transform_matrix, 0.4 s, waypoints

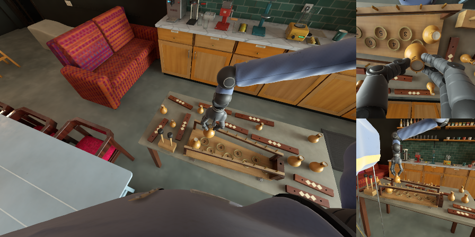R 568 -178 229, 0 -1 -100, 32 95 -1, 20, tips 0 -21 177, 15 22 178, -15 21 178. Base. Camera 130 -2 933, 57 3 -82, 5 -100 0
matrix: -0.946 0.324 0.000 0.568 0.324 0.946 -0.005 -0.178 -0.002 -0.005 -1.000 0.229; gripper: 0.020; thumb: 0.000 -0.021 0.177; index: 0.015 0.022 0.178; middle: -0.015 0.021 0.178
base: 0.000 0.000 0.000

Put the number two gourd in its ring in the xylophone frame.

matrix: -0.946 0.324 0.006 0.567 0.324 0.946 0.001 -0.177 -0.006 0.003 -1.000 0.196; gripper: 0.005; thumb: 0.000 -0.009 0.172; index: 0.015 0.013 0.175; middle: -0.015 0.011 0.175
